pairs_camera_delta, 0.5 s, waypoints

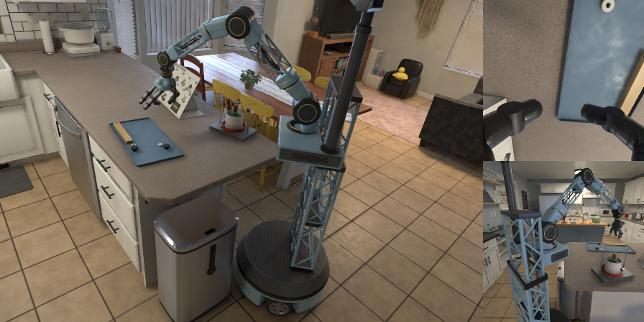R -447 -329 1841, -23 76 61, -77 24 -59, 46, tips 0 -38 162, 30 124 157, 0 31 160, -30 124 157. Base. Camera 923, 10 -85 -52

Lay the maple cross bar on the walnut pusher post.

position x=-162 y=+49 z=-19 rotation rx=+3.5 ry=+1.2 rz=+4.6 grip=-5 thumb thumb_x=+0 thumb_y=+3 thumb_z=-3 index index_x=+0 index_y=+0 index_z=+0 middle middle_x=+0 middle_y=-2 middle_z=+0 ring ring_x=+0 ring_y=+1 ring_z=+0 | base forward=+0 left=+0 turn_left=+0.0
